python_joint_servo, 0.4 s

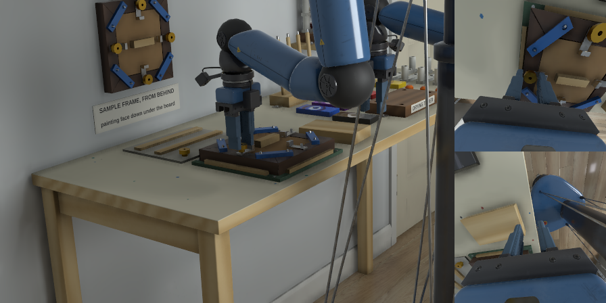R joints -26 -28 135 0 -107 -74, 239 -140 85, 0 0 -100, -99 -17 0, 32. L joints -3 -17 124 0 -106 -169, 321 201 64, 0 0 -100, 14 -99 0, 31. Torso joints 726. Base. Camera -863 1221 500, 74 -61 -28, -65 -76 -6
right.servo_j([-0.447, -0.491, 2.352, -0.002, -1.862, -1.294])
right.gripper.move(0.032)
left.servo_j([-0.060, -0.305, 2.162, -0.001, -1.857, -2.945])
left.gripper.move(0.031)
torso.move(0.726)
base.move(0.000, 0.000, 0.000)

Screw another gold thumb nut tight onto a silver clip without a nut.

left.servo_j([-0.056, -0.306, 2.158, -0.001, -1.853, -2.951])
left.gripper.move(0.038)
